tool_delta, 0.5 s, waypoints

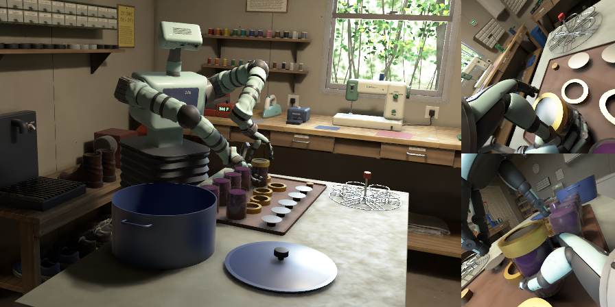R 148 528 1888, 89 34 -29, -31 0 -95, 56, tips 13 3 105, 20 70 105, 5 73 105. L 140 452 1893, -1 100 0, -87 -1 -50, 81, tips 13 10 103, 20 -88 105, 6 -89 105. Base. Camera 571, 1 23 97, 100 -5 0

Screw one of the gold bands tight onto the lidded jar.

R500500500500500500485t502522499i499486499m499485497 L501501500500501377500t500500500i500501500m499500500 B500500500
